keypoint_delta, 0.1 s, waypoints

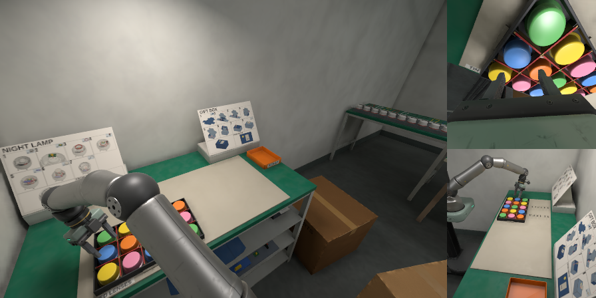R -419 621 375, 37 93 -9, 24 0 97, 63. Base. Camera 708, 0 52 86, 100 0 0

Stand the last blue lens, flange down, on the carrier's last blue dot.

R563446536484504475497504527 B500500500
